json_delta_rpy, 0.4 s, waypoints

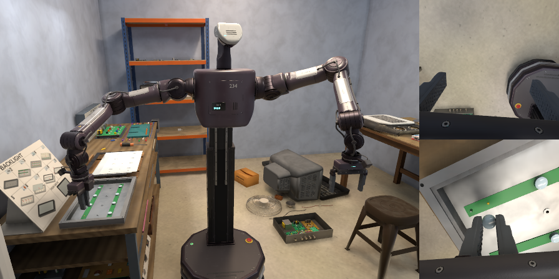R 355 -618 826, 0 0 -100, -97 25 0, 16. L 440 456 896, 0 0 -100, 0 -100 0, 110. Base. Camera 1388 -159 1418, -95 6 -30, 7 100 -1

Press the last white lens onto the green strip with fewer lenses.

{"right": {"position": {"x": -1.4, "y": -1.8, "z": -0.9}, "rotation": {"roll": 0.2, "pitch": -0.1, "yaw": 0.0}, "grip": 0.07}, "left": {"position": {"x": -1.4, "y": -2.1, "z": 1.9}, "rotation": {"roll": 0.2, "pitch": 0.0, "yaw": 0.0}}, "base": {"forward": -0.6, "left": -0.7, "turn_left": 0.0}}
